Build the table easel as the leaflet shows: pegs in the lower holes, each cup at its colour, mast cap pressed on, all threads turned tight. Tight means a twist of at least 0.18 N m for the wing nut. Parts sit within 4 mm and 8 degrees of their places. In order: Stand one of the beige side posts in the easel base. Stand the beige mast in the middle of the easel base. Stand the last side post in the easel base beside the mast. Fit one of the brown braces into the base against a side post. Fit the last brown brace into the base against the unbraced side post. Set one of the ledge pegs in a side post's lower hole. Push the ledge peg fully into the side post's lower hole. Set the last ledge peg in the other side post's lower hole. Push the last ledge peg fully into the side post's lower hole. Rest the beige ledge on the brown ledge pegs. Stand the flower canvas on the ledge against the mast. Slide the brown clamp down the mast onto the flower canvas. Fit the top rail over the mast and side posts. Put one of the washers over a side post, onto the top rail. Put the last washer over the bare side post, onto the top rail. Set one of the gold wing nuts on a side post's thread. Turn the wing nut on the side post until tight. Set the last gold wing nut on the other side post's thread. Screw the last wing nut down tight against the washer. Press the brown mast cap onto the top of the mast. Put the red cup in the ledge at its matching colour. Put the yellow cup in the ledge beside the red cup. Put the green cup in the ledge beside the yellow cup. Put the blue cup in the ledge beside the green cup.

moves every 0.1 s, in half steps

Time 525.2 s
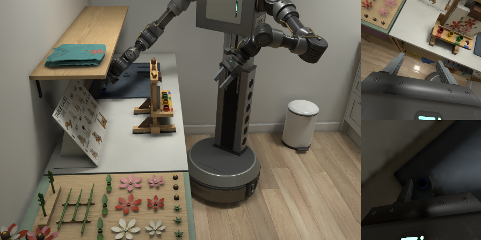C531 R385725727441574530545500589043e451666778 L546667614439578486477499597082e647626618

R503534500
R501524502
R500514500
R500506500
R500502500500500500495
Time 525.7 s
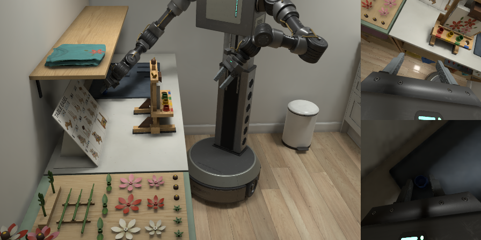C531 R385731727440574530545500589043e452666777 L546667614439578486477499597082e647626618

R500500500
hold
R500498500500500500495
hold
R500500500500500500495
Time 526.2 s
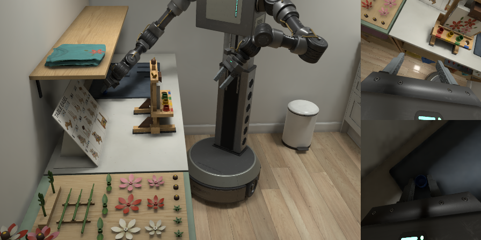C531 R385731727439574530545500589033e452666777 L546667614439578486477499597082e647626618

hold
R500500500500500500495
hold
hold
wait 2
R500492500
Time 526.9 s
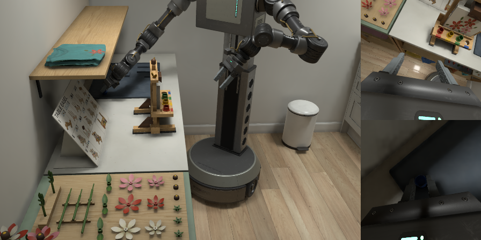C531 R385731727439574530545500589029e452666777 L546667614439578486477499597082e647626618

R500482500
R503466500500498500500
R510454497500496500500
R527446489500490500500
R547446479498482501500
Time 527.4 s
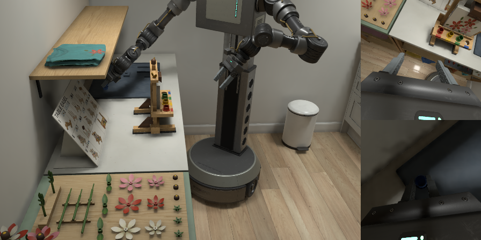C531 R389720726438574526540501592029e451665781 L546667614439578486477499597082e647626618

R572450466498474504500
R593460457498466504500
R607466452498460504500
R611468448498458504500e478476514
R614468446498458504500
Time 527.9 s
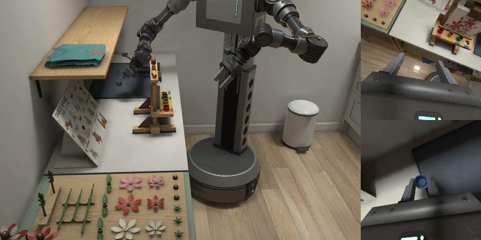C531 R415710714430571502507504600029e449662789 L546667614439578486477499597082e648626618

R616468444498458504500
R617468446498458504500
R617468446498458504500
R619468445498456504500
R617468446498456504500
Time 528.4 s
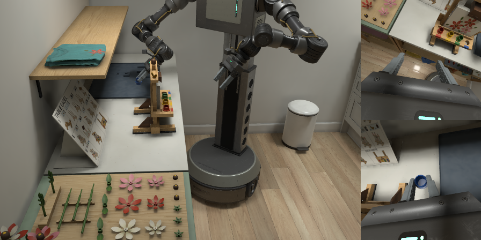C531 R445701700431568474469505595029e442656781 L546667614439578486477499597082e648626618

R614470448498458504500
R605472450497462502500
R582480455498472501500
R560490460503484500500e523518455
R558500444509490498500e543534445
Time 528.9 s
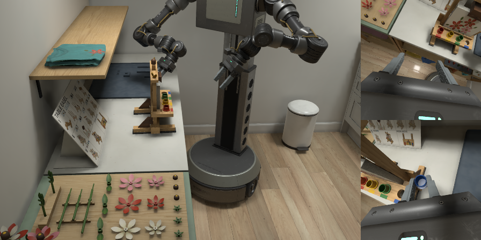C531 R466696689438566457447505584029e446659767 L546667614439578486477499597082e647625618

R563504427514490495500e563548434
R563504427514492495500e569546435
R552502440509494496500
R532502463506496498500
R514500485
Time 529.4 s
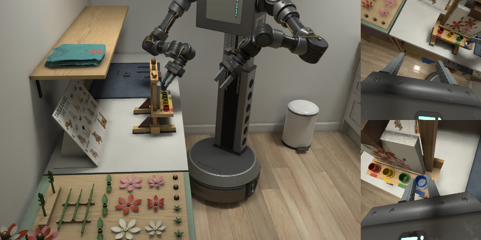C531 R480697673443573461442498581029e460668752 L546668613439578486477499597082e647626618

hold
hold
hold
hold
hold
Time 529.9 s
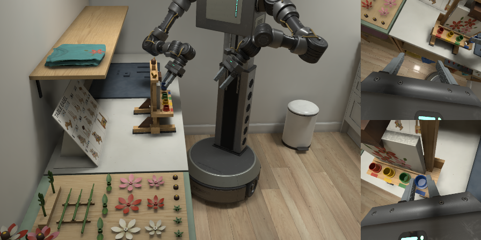C531 R480697673444573461441498581029e461668752 L546668614439578486477499597082e647626618

R500502500
R498506501
R500512500
R500514500
R500514500
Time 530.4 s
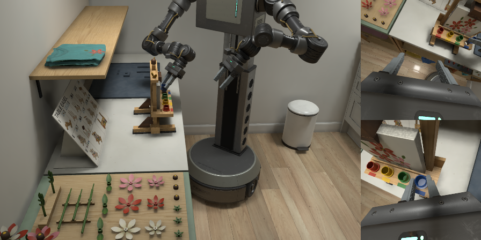C531 R480699673443573461442498581029e460668752 L546667614439578486477499597082e647626618

hold
R500504500
hold
hold
R501500502
R501504502
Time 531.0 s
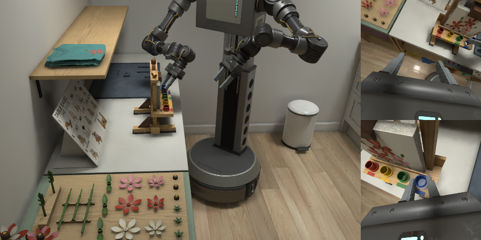C531 R480700673444573461442498581029e460668752 L546667614439578486477499597082e647626618

R502508503500500497500
R501512502
R500512503500500500500
R498512501
R500512500
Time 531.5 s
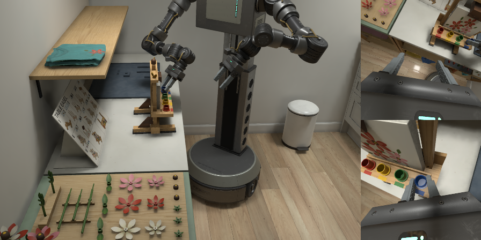C531 R480703673444573461442499581029e460668752 L546667614439578486477499597082e647626618

R500512500
R500512500
R500512500
R500510500
R500500500
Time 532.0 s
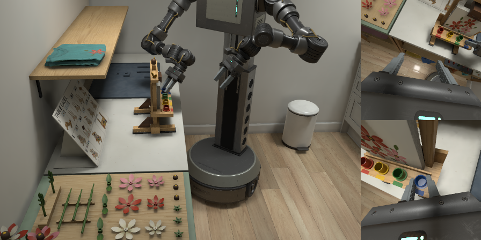C531 R480705673444573461442499581029e459667751 L546667614439578486477499597082e647626618

hold
hold
hold
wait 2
R500500500500500500512
hold
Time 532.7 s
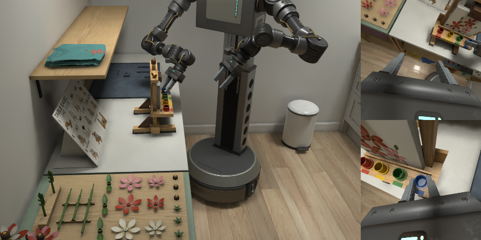C531 R480705673444573461442499581028e459667752 L546667614439578486477499597082e647626618

hold
hold
hold
hold
R498496501
R497488500
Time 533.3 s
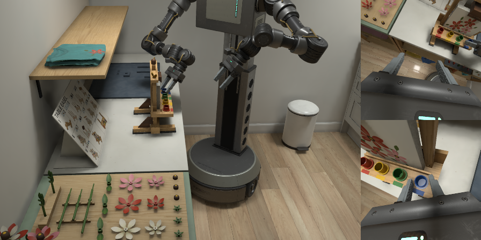C531 R480705673444573461441499581041e459667752 L546667614439578486477499597082e647626618

R493478500
R490468500
R490464500
R492472499
R494482499
